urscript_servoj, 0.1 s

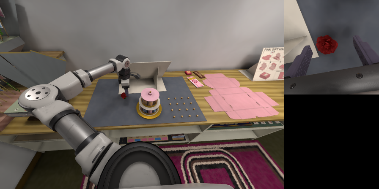R joints -60 102 94 102 79 84 47, 740 78 121, 0 0 -100, -100 -3 0, 78. Torso joints 625. Base. Head -3 48. Camera 249 -4 615, 67 -4 -74, -5 -100 0
servoj([-1.0458, 1.7746, 1.6370, 1.7794, 1.3831, 1.4665, 0.8195])
rq_move(73)
set_torso([0.625])
set_base([0.000, 0.000, 0.0000])
set_head([-0.0523, 0.8384])

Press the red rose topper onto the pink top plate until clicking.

servoj([-1.0466, 1.7419, 1.6825, 1.6942, 1.4124, 1.4418, 0.7867])
set_base([0.000, 0.000, -0.0001])
